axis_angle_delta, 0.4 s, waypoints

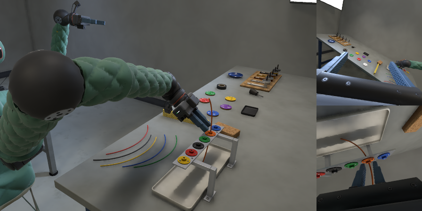R 518 -715 985, 23 -74 -63, 97 21 10, 20. L 706 59 1256, 47 -88 -7, -87 -48 15, 110. Camera -203 -1061 1408, 72 56 -41, 62 -78 2

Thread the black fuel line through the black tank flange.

right position: -2.5 4.8 3.5; rotation: 0.60 -0.51 -0.62 27.7
left position: 0.0 0.0 0.0; rotation: -0.74 -0.67 -0.07 0.1
